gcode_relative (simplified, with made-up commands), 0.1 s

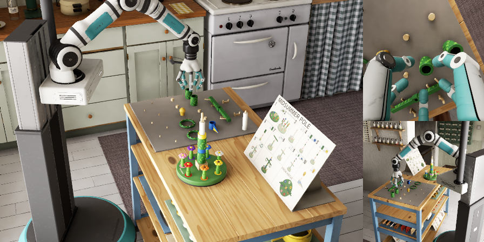R 566 355 918, -1 -1 -100, 91 41 -1, 59, tips 0 -38 147, 36 -12 146, 22 31 146, -22 31 147, -36 -11 147. Base. Camera 740 -1981 2073, -8 86 -50, 100 9 -1

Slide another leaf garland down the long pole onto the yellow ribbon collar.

G91 G1 X-0.9 Y2.2 Z-4.6 A0.0 B0.0 C0.0 S59.0
